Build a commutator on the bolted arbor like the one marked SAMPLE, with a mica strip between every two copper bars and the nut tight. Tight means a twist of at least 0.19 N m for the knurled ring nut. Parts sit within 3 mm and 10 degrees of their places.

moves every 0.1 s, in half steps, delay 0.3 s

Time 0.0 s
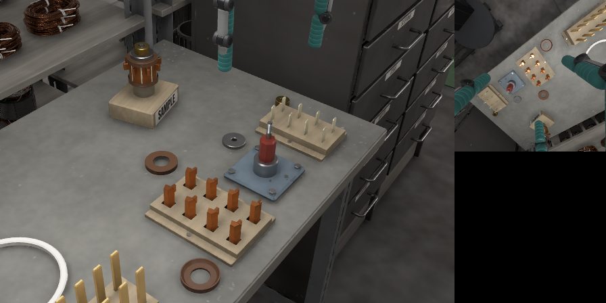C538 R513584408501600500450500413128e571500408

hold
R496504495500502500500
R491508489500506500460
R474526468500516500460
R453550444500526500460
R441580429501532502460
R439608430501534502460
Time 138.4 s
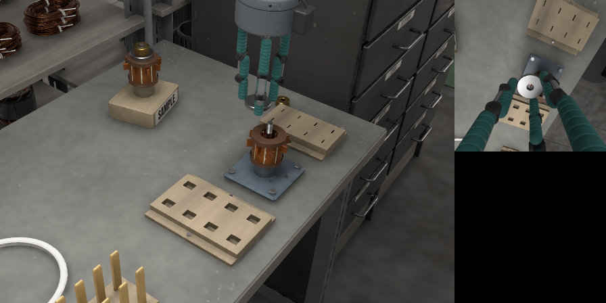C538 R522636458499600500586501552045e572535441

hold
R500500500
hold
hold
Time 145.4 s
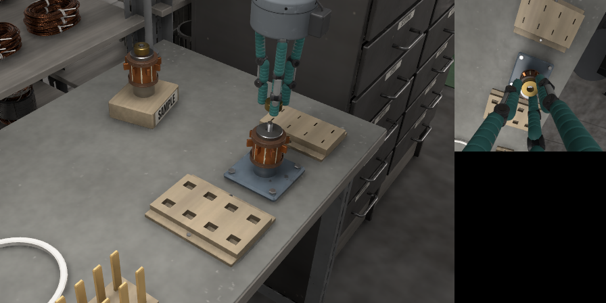C538 R526637455501600500587499550029e575533439

R500500500
hold
hold
R500502500
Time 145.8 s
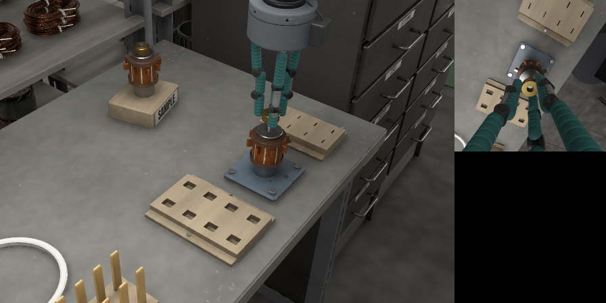C538 R525638451500600500583500556029e574533437

R500504500
R500508500
R501512502
R501514502
R500512500
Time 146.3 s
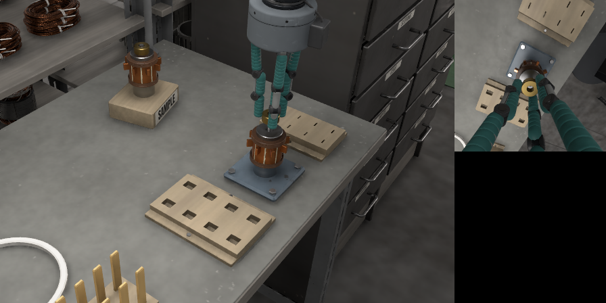C538 R525639451500600500583500555029e574533437

R500508500502498499500
R500506500
R501502502500500500500
hold
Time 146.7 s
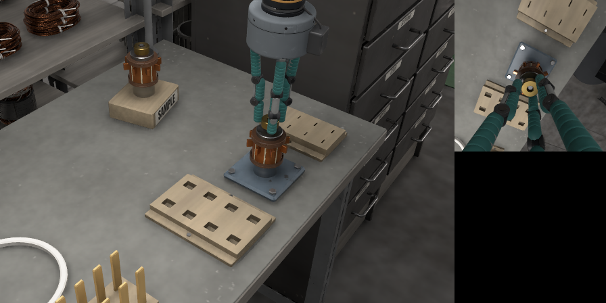C538 R525641451500600500583500555029e573534437

hold
R501502502500524500500
R501502502500552500500
R500502500500582500500
R501502502500604500500
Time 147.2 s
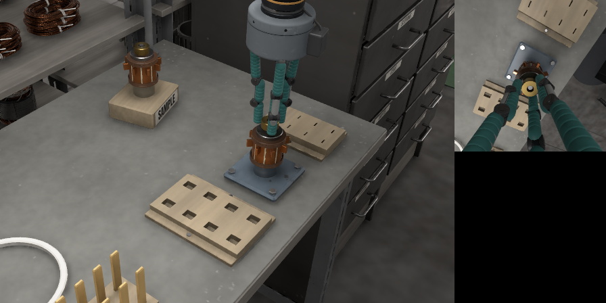C538 R525642451501600500583499556029e572534437

R501502502500612500500
R501502502500616500500
R501502502501616502500
R500502500503616501500
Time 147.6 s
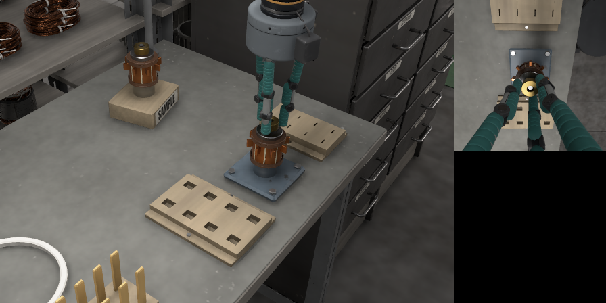C538 R525642451501600500599499513029e572534436

R500502500500614500500
R501502502500614500500
R501502502502614499500
R501502502500616500500
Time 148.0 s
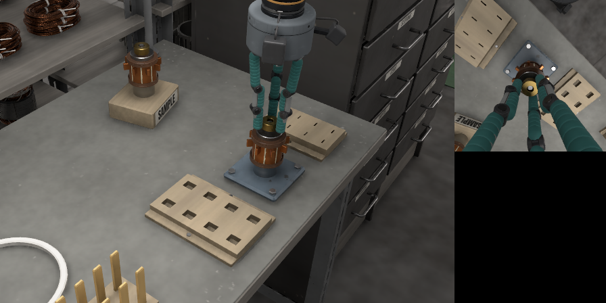C538 R525642451501600500567500426029e571534434

R500502500501616502500e495506483
R500502500502614499500
R500502500502614499500
R501502502503616501500
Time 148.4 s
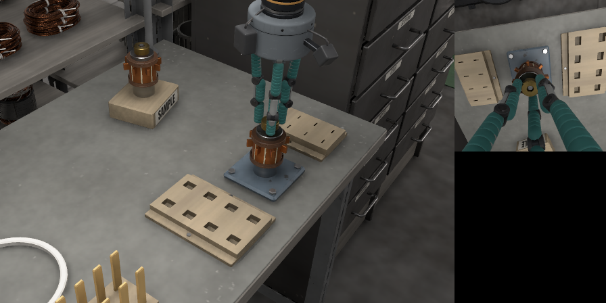C538 R525642451501600500498500400029e571535432

R501502502503616501500
R501502502503616501500
R501502502503614501500
R501502502502614499500
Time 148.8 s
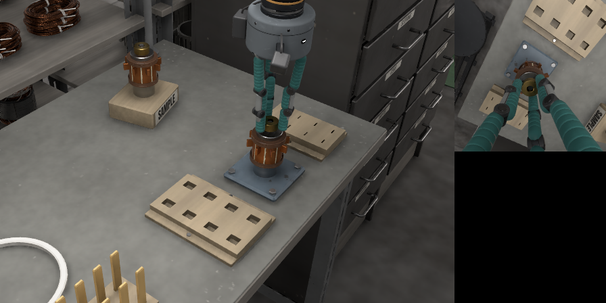C538 R525642451501600500423500436029e570536429

R501502502502616499500
R501502502503616501500
R500502500502616499500
R500502500502616499500
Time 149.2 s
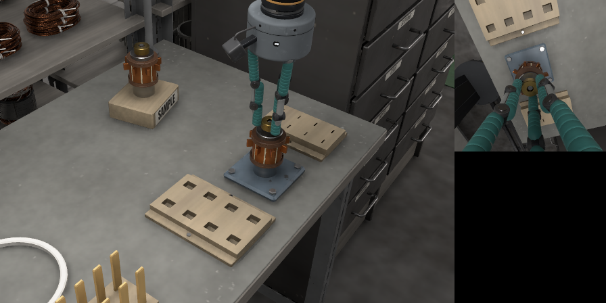C538 R525642451501600499404501528029e570537427

R501500502502616499500
R501500502502610499500
R501500502502590499500
R500500500502566499500
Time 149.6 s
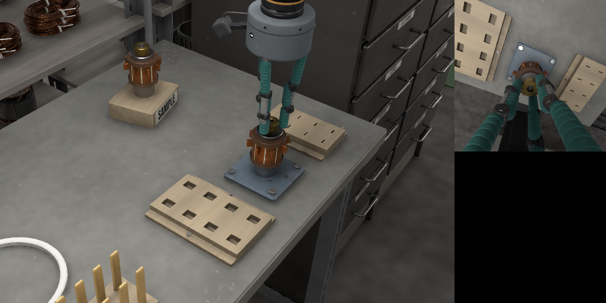C538 R526642451501600499450501587029e570538425

R500500500502536499500
hold
hold
R501502502502476499515
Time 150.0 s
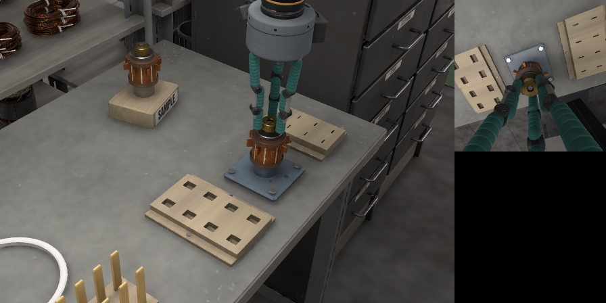C538 R526642451501600499526500597029e570539424

R501502502502448499508
R500500500500418500500
R498498501499396498500
R500500500499388498500
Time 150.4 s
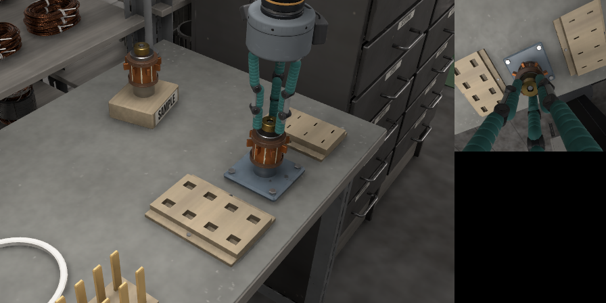C538 R526642451501600500525500597029e570539424

R500502500500386500500
R500500500498386501500
R500498500499386498500
R500500500499384498500e500498504
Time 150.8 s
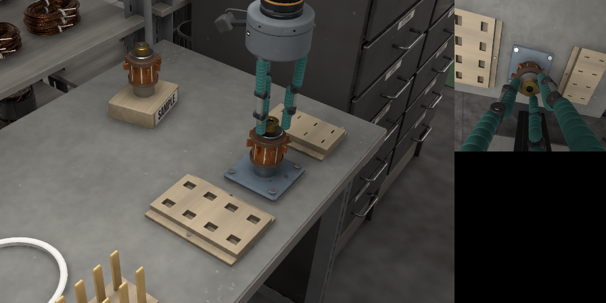C538 R526642451501600500455500589037e569538425

R500502500498384501500
R500500500498386501500
R500500500499386498500
R500500500499384498500
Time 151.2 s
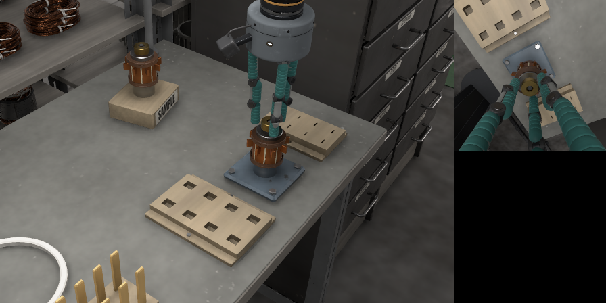C538 R525642451501600501406501534037e570537427

R500500500497384499500
R500500500497386499500
R500500500500386500500
R500500500500386500500
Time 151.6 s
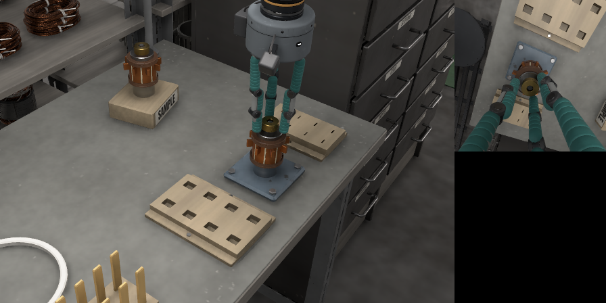C538 R525642451501600501413501451037e570536429

R500500500497386499500
R500500500497386499500
R500500500499384498500
R500500500500384500500e502498504
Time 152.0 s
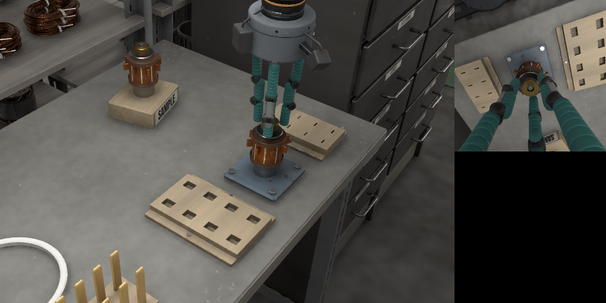C538 R525642451500600501492501400037e571535431

R500500500500384500500
R502500499499386498500
R501500502499386498500
R499500503497384499500
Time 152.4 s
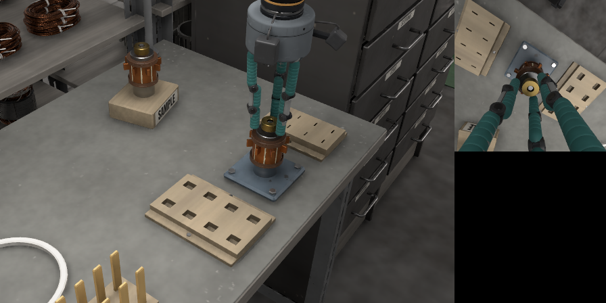C538 R525642451501600500563500422037e571534434

R500500500498390501500
R501500497500410500500
R502500499500438500463
R498500501500488500500
